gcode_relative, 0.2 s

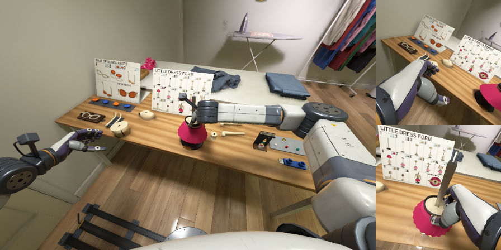R 574 -99 177, 24 36 -90, 82 -57 0, 38, tips 15 17 124, 16 94 127, 6 45 63, -10 43 55, -22 42 51. L 479 291 211, 34 -74 -57, -91 -42 0, 78, tips 15 0 125, 21 -93 125, 4 -93 125, -12 -94 122, -27 -95 107. Base. Head -8 46. Camera 130 -11 613, 69 -10 -72, -14 -99 0

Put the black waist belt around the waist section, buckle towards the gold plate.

T1 G91 G1 X-0.1 Y0.1 Z-3.5 A0.0 B0.2 C0.0 S22.5
T2 G91 G1 X0.0 Y0.0 Z0.0 A0.0 B0.0 C0.0 S77.9
